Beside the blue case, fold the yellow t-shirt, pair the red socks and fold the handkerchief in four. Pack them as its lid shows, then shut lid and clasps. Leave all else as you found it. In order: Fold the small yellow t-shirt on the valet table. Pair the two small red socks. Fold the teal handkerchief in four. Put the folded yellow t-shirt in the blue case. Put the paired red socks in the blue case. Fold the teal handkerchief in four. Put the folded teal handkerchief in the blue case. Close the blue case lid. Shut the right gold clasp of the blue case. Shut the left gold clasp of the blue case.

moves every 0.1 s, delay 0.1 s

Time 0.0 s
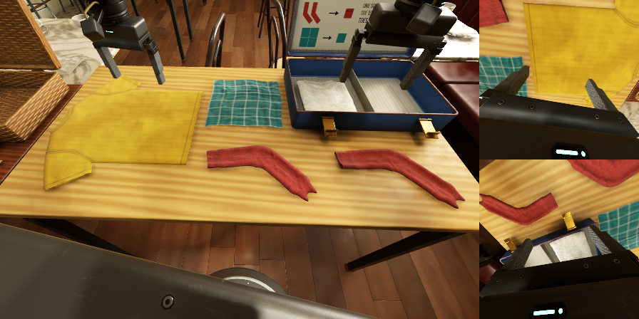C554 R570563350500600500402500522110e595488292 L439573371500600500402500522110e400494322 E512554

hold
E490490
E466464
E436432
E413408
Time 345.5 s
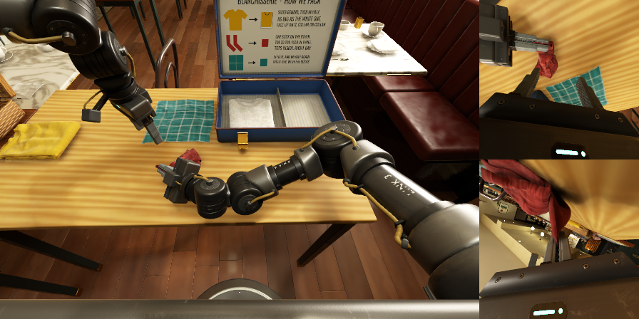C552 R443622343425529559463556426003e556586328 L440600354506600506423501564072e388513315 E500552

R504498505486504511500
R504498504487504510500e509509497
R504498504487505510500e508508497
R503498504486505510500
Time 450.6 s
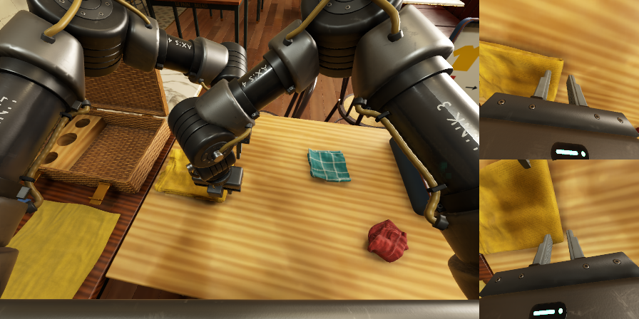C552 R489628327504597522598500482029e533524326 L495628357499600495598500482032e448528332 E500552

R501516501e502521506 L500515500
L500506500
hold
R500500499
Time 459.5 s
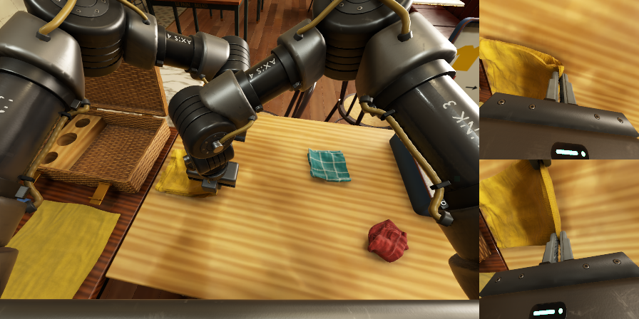C552 R484622328497597523598507483006e537525327 L489623358492600497598507482005e448526332 E500552

R495472500499498495500 L494471500499498495500
R497481500 L496481500
L499493500
hold
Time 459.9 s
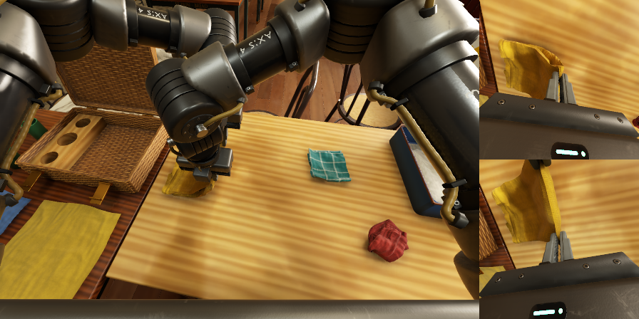C552 R483613328502598522599502485006e535518324 L488613358497600496599502484005e440520331 E500552

hold
hold
R499500499
R499500499 L499500499
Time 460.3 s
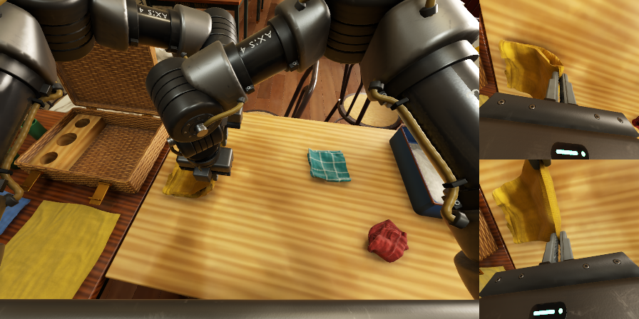C552 R483613328502598522599502485006e535517324 L488613358497600495599502484005e440520331 E500552

L499500499500499500500
L500500500
hold
R499500499
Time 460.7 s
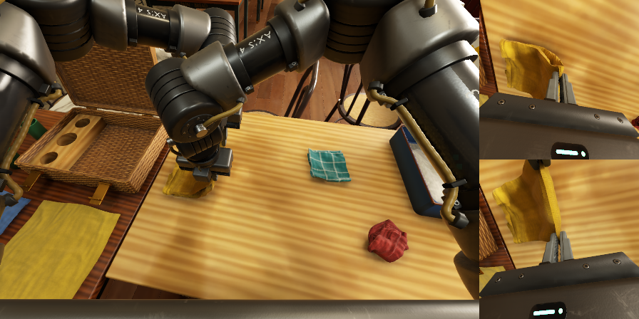C552 R483613328502598522599502485006e534517324 L487613358497600495599502485005e440520331 E500552

hold
R500495500500499499500 L499494500
R500485500 L498485500500499499500
R500477499500498499500 L497477500500498499500
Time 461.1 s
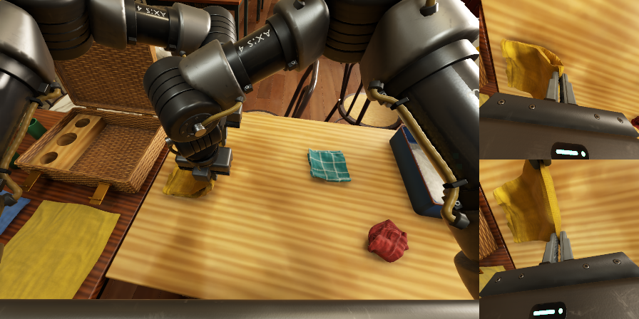C552 R483612328502598522599501485006e534517323 L487612358497600495599502485005e440519331 E500552

R500474498500497499500 L497475500500497499500
R501475499501496499500e504479491 L496474500500497499500
R500475500500495499500 L496475500500496499500
R500476500500495499500 L496475500499495499500
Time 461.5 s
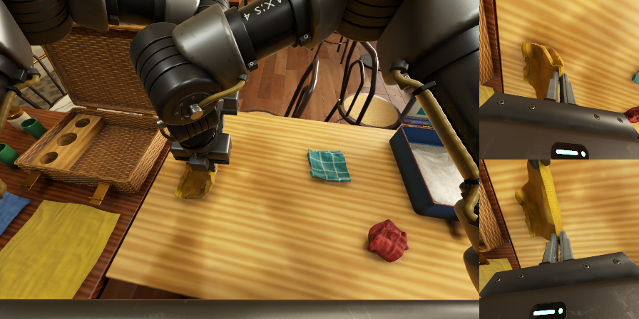C552 R483601328502597523599500490006e536510321 L485601358499600495599500489005e437514329 E500552

R500476500500495500500e507481492 L496476500499495500500
R502476500500494500500e508475488 L496476500500494500500
R504476500500492500500e510474486 L496476499500492500500e497482491
R505476499500491500500 L495476499500491500500e498479488
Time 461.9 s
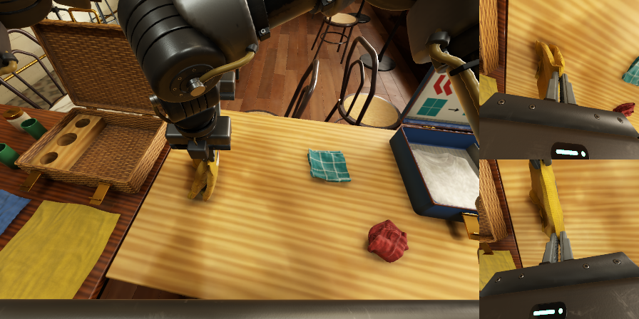C552 R483592328501597523600500498006e538501316 L484592358500600495600500497005e435508326 E500552

R506475499500489500500 L495476498500489500500e498480488
R508476499500488500500 L496476498500488500500
R509477500500488500500 L496477499500487500500
R510478501499487500500 L497478499500487500500e500484490
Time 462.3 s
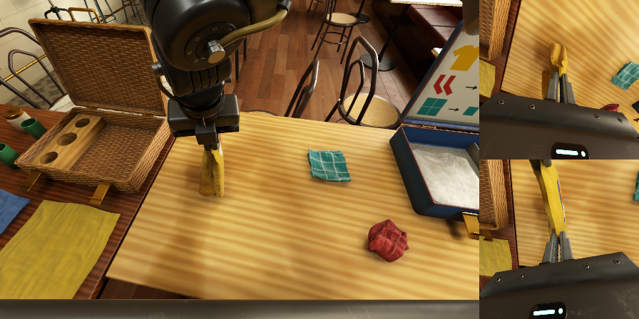C552 R486581328497597523599500514006e545493313 L482581357501600495599500513005e433500321 E500552

R510479502499486500500 L497479499500486500500e501484489
R513479503500484500500 L497479499500484500500e500487491
R515480505500482500500 L498479499500482500500e500490493
R514482506500483500500 L498482499500483500500e501488491
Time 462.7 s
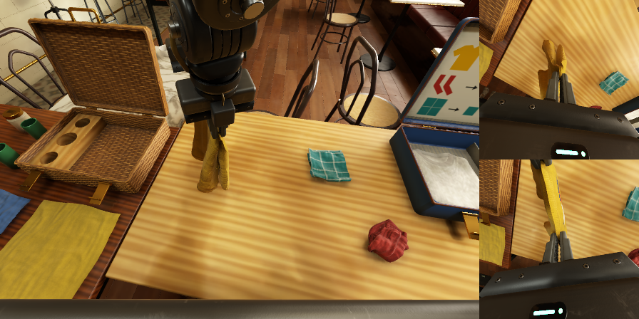C552 R491573329492597521594500535006e554488311 L481573357502600495594500534005e433494318 E500552

R512487506500486500500 L499487500500486500500e502489492
R509490505500489500500 L499491499500489500500
R508491506500490500500 L499491500500490500500
R510490507500488500500e516501501 L498490500500488500500
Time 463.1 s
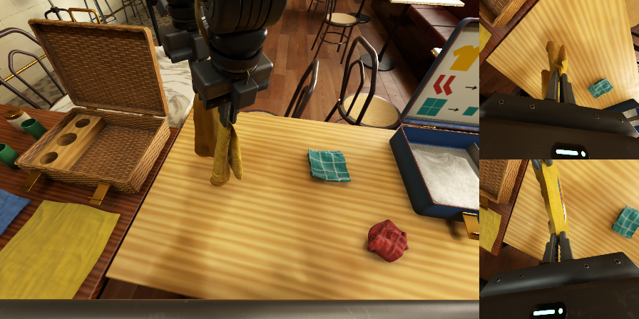C552 R495567331488597519585500552006e563486309 L480567357503600496586499552005e433490314 E500552

R513488509500484500500e520501501 L499488500500484500500e502493494
R516487512500482500500 L501487500500482500500e504491492
R517487515500481500500 L502486500500481500500
R516488516500481500500 L503488501500481500500
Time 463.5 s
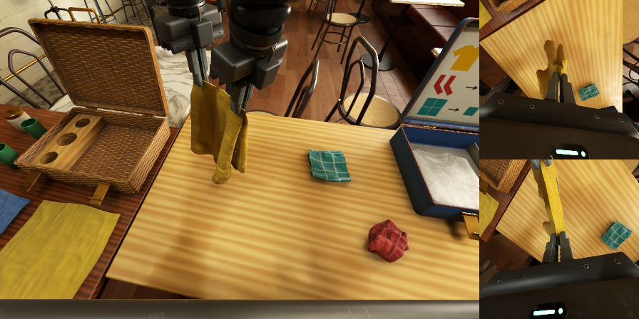C552 R501562335484597516571500570006e571485309 L480562357504600497572500570005e433488312 E500552

R515489518500480500500 L504489502500480500500e507493495
R515490520500481499500 L504491503499480500500e508493495
R515491519500481500500 L505491502500481500500e507497497
R514493518501482500500 L505493502500483500500e506500499
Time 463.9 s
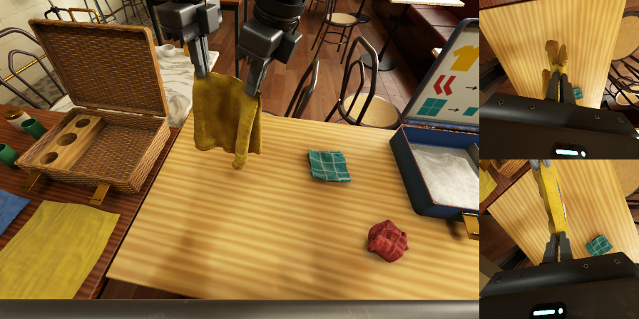C552 R507558343481598511549500587006e578486308 L482558358505600497549500587005e435486310 E500552

R511495518501483500500 L504495502500484500500e506498497
R509495518500484500500 L504496502500484500500e506497497
R508496517500485500500 L504496502500484500500e505499499
R508497516500486500500 L505496502500486500500
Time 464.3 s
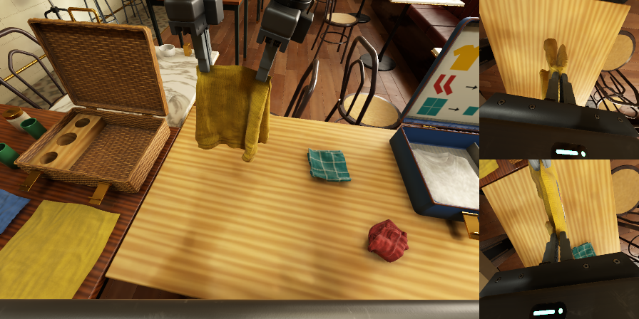C552 R512555351478597506527500596006e579486308 L484556359505600499527500596005e438485309 E500552

R508498515501486500500 L505498502500486500500
R507498515500487500500 L505498502500487500500e505498498
R507498515500487499500 L505499501500487500500e505497497
R505499511500490499500 L504499500500490500500
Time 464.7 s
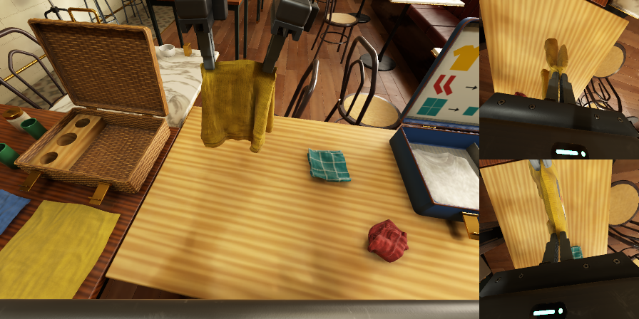C552 R515555357477597501507500600006e577486308 L486555359505600499508500600005e440485309 E500552

R502499505
hold
hold
hold
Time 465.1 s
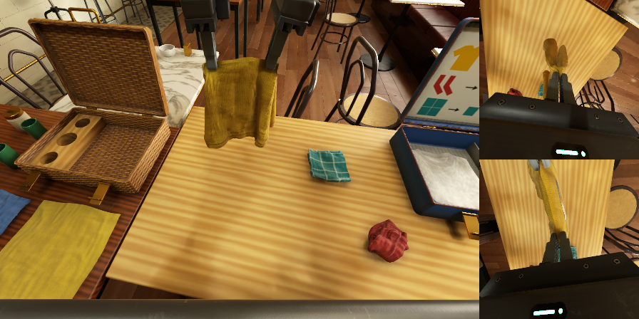C552 R516555359478598500501500600006e575486308 L487555360505600500501500600005e441485309 E500552

hold
hold
R501500500500499500490
hold
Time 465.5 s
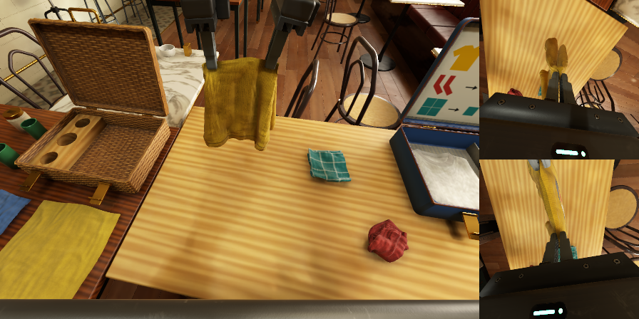C552 R516555359478598500501500600006e575486308 L487555360506600500501500600005e441485309 E500552

hold
hold
hold
hold
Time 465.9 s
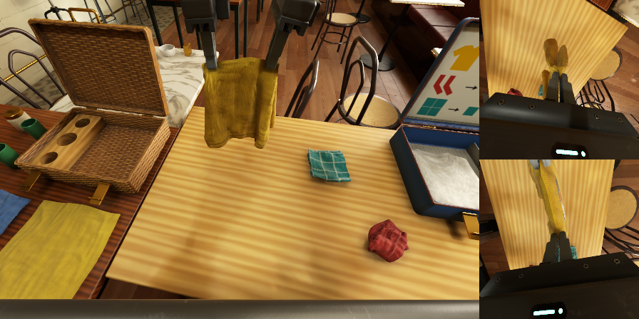C552 R516555359478598500500500600005e575486308 L487555360506600500502500600005e441485309 E500552

hold
hold
hold
hold
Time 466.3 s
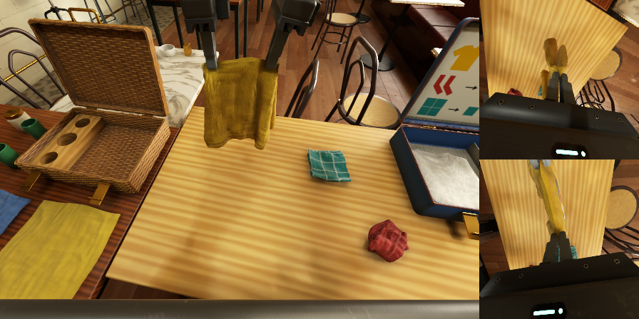C552 R516555359478598500500500600005e575486308 L487555360506600500502500600005e441485309 E500552

hold
hold
hold
hold
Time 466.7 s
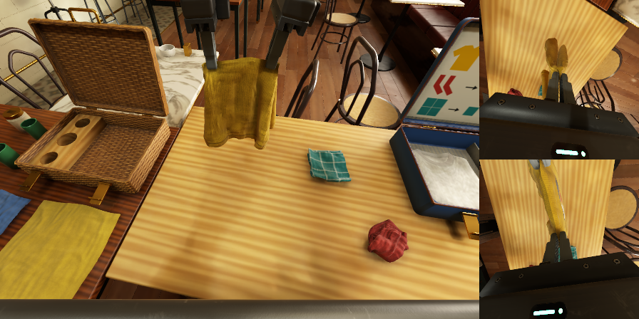C552 R516555359478598500500500600005e575486308 L487555360506600500502500600005e441485309 E500552

hold
hold
hold
hold
hold
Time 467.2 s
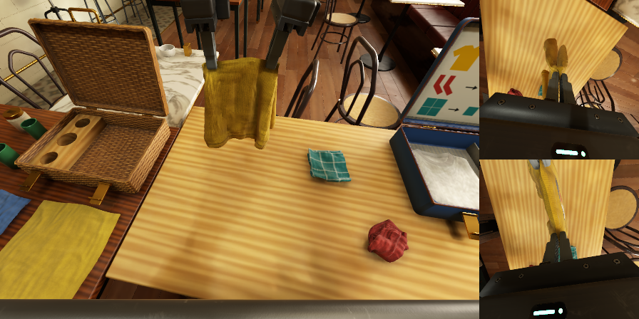C552 R516555359478598500500500600005e575486308 L487555360506600500502500600005e441485309 E500552

hold
hold
B500500498
B500500493
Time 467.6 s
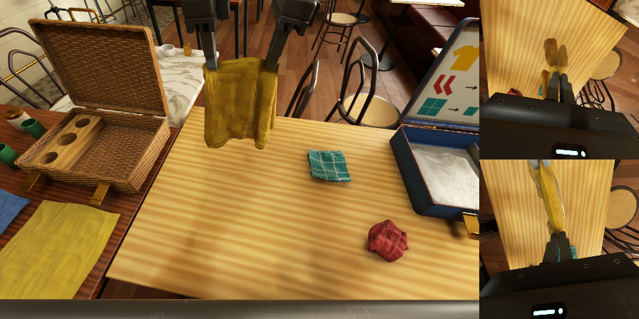C552 R516555359478598500500500600005e575486308 L487555360506600500502500600005e441485309 E500552

B499500486
B499500479
L502499500 B498500473
B498500467
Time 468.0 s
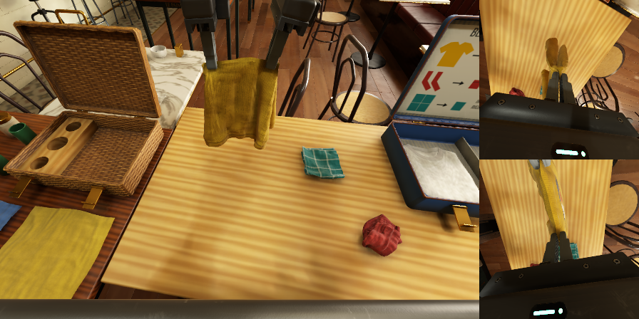C552 R516555359478598500500500600005e574486309 L487555360506600500502500600005e440485309 E500552

B498500462
R501500499 B498500456
R501500500 B497500450
R502499500500501501500 L501500499 B497500445
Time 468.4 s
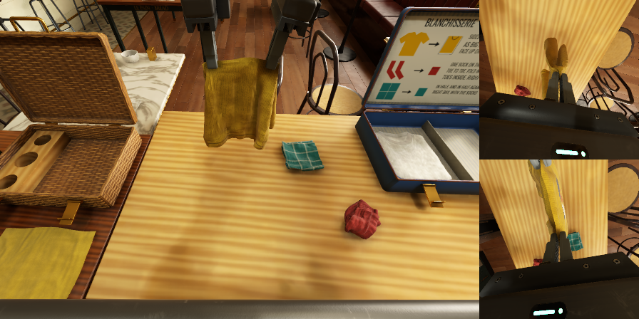C552 R517555359478598500500500600005e573486310 L487555360506600500501500600005e440485308 E500552

B497500441
R501500499 B497500436
L501499500 B496500432
B496500427
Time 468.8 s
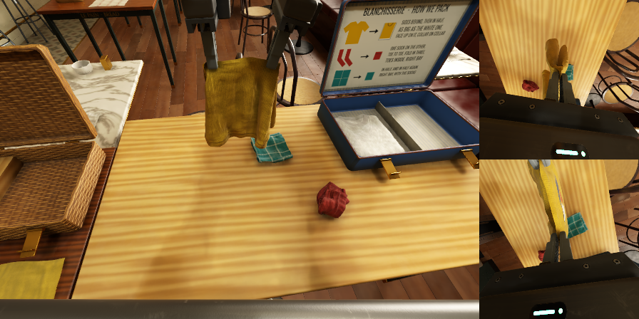C552 R517555359477597500501500600005e573486311 L487555360506600500501500600005e439485308 E500552

B496500425
R501499499 B496500421
B495500419
L500500499 B495500416
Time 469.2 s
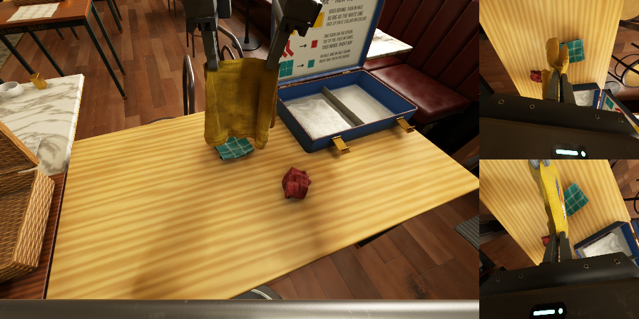C552 R517555359477597500501500600005e573486311 L487555360505600500501500600004e439485307 E500552

B495500414
B495500413
B495500411
B495500411
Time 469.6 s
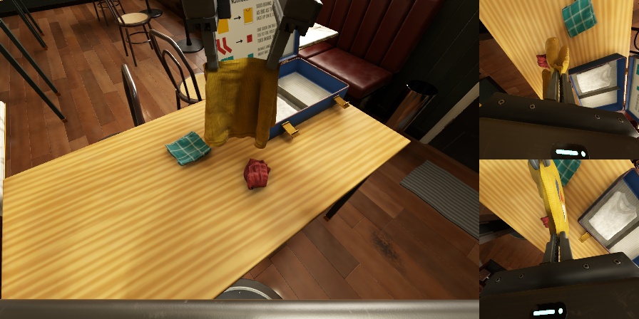C552 R517555359477597500501500600005e573486311 L487555360506600500501500600004e439485307 E500552

B495500413
L500499500501501500500 B495500413
B495500413
B495500415
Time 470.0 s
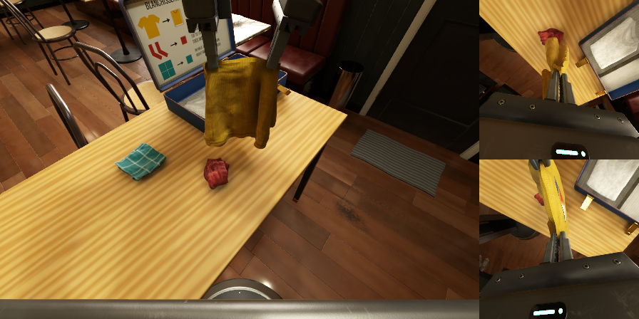C552 R517555359477597500501500600005e573486311 L487555360505600500502500600004e439485307 E500552

L500500499 B496500417
B496500422
B496500424
B496500428
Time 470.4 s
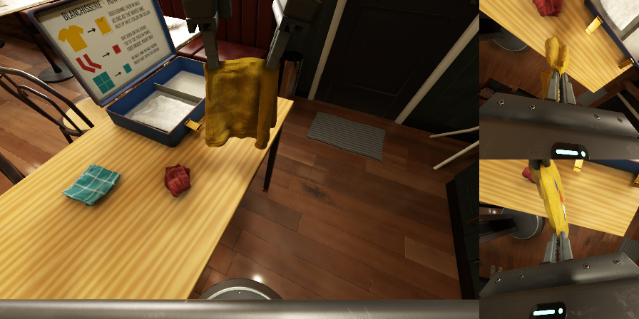C552 R517555359477597500501500600005e573486311 L487555360505600500502500600004e439485308 E500552

B496500431
B496500436
L499500499 B496500442
B497500445
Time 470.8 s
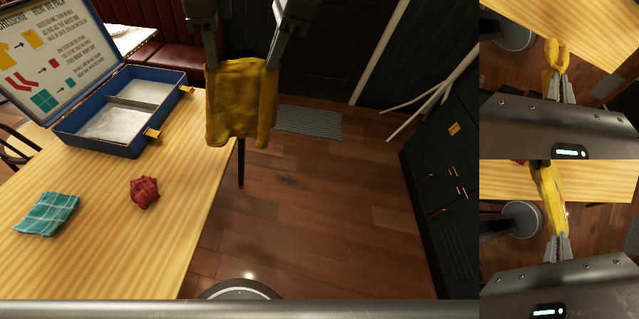C552 R517555359477597500501500600005e576486308 L487555360505600500502500600004e441485309 E500552

R498500500500500499500 B497500450
B497500457
B497500462
R499499499 B498500468
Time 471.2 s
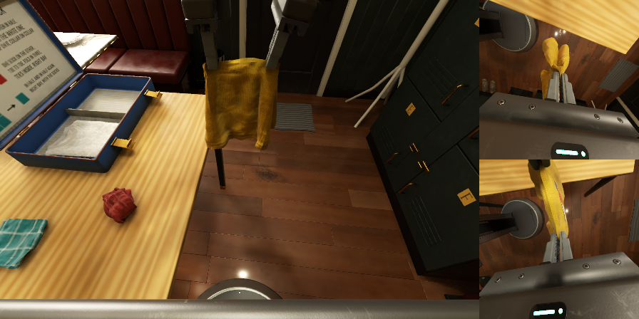C552 R517555359478598500501500600005e574486310 L487555360505600500502500600004e440485308 E500552

L499499500 B499500475
B499500482
B499500488
R498500500 L498500500500499500500 B500500494
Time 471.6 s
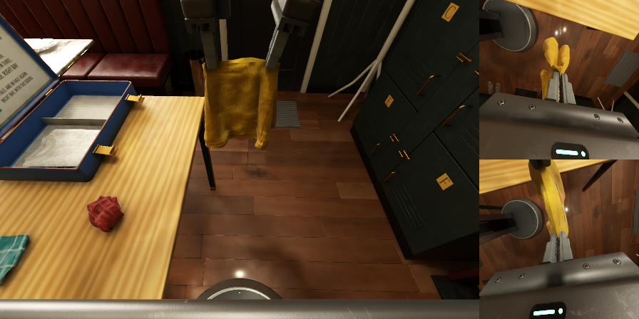C552 R517555359478598500501500600005e574486309 L487555360505600500502500600004e441485309 E500552

B502500498
B508500500
R500500501 B516500501
B525500501
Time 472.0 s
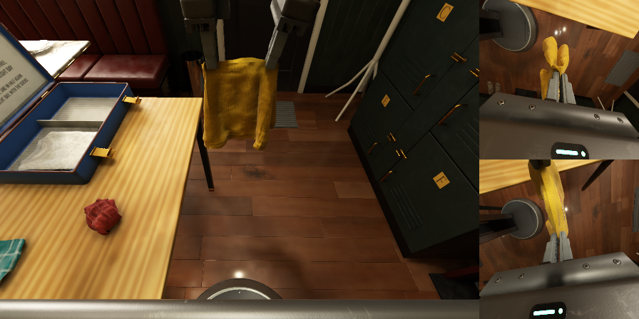C552 R516554360478598501501500600005e575486309 L487554360505600501501499600004e441485309 E500552

B532500502
L500501502 B540500502
B546500502
B552500502
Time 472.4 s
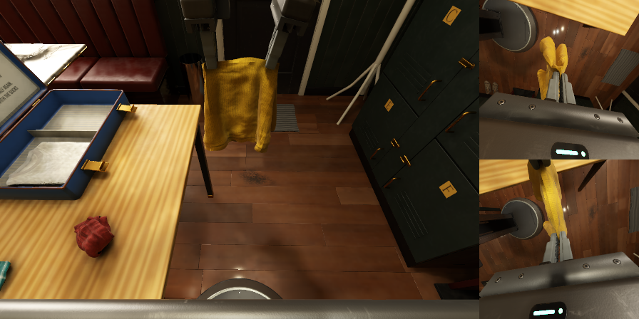C552 R516555360478598500501500600005e575486306 L487555360505600501501499600004e441485307 E500552

B558500501
B562500501
B565500500
B568500500
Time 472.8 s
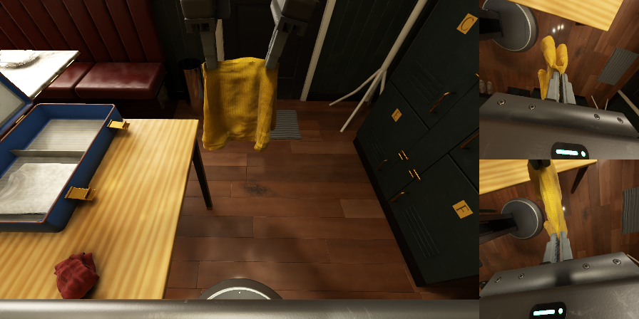C552 R516555359478598500501500600005e575486305 L487555360505600500501500600004e441485306 E500552

B572500500
B572500500
B573500500
B572500499
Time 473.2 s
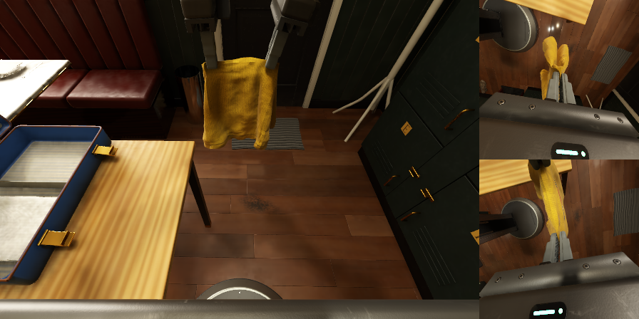C552 R516555359478598500501500600005e575486305 L487555360505600500501499600004e441485305 E500552

B572500499
B571500499
B566500500
B562500500
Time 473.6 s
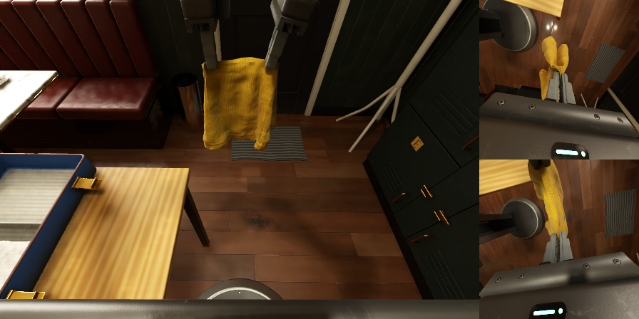C552 R516555359478598500501500600005e575486305 L487555360505600500501500600004e441485305 E500552

B558500500
B554500500
B548500500
B541500500
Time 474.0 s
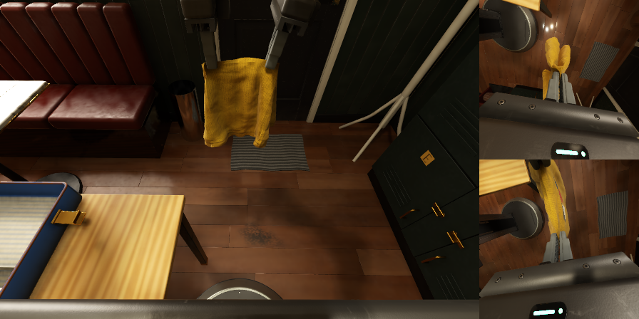C552 R516555359478598500501500600005e575486306 L487555360505600500501500600004e441485306 E500552

B533500500
B526500500
B519500500
B511500499
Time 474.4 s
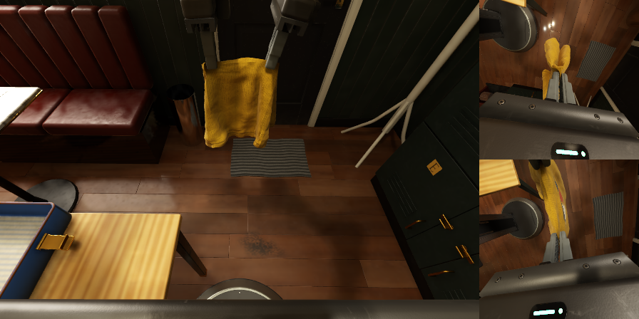C552 R516555359478598500501500600005e575486307 L487555360505600500501500600004e441485308 E500552

B504500500
B500500504
B500500510
B500500518
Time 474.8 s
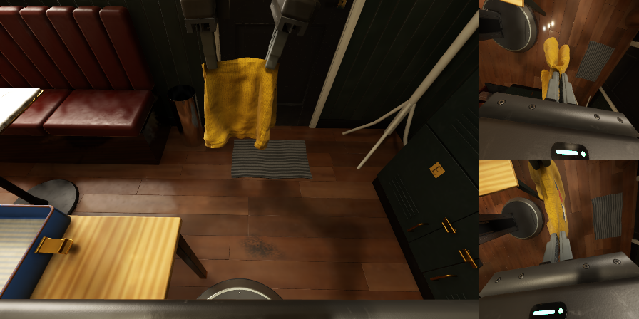C552 R516555359478598500501500600005e575486308 L487555360505600500501500600004e441485309 E500552

B501500526
L498501501 B501500533
R498500500 B501500539
B501500545
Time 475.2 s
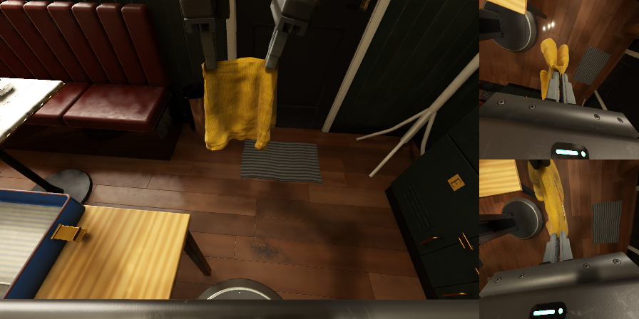C552 R516555359478598500501500600005e576486307 L486555360505600500501500600004e442485310 E500552

B501500552
B502500557
L498500500 B502500562
B502500567
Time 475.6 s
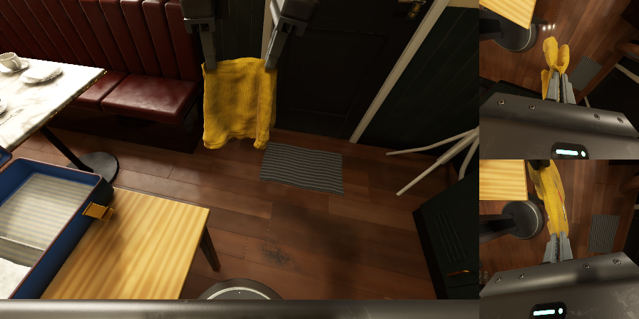C552 R516555359478598500501500600005e576486307 L486555360505600500501499600004e443485310 E500552

R499499500500499500500 B502500571
R499499499 B502500575
B502500577
B502500580
